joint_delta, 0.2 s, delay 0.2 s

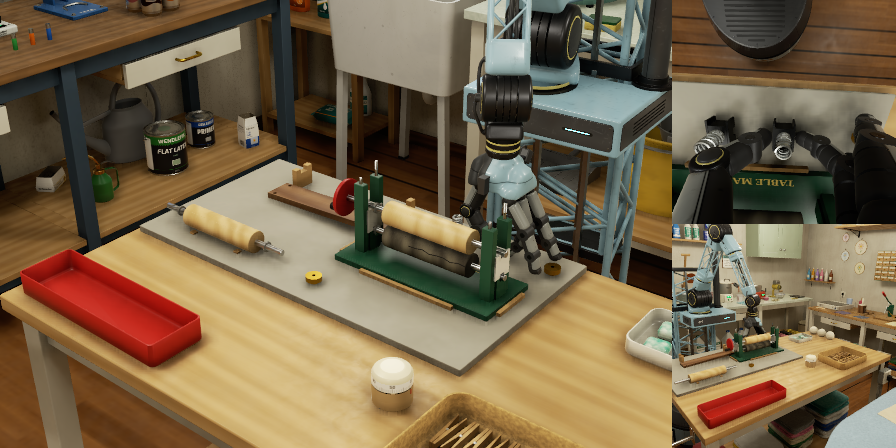R joints -9 25 12 133 -13 23 -56, 493 153 42, 0 0 -100, 4 100 0, 30, tips 0 -28 176, 30 101 175, 0 25 178, -30 96 176. Torso joints 491. Base. Camera 1923 916 936, -69 -55 -47, -61 79 -2

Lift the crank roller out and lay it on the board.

R504492504500503508497505t500497500i500515490m500504500r500519489 B500500500
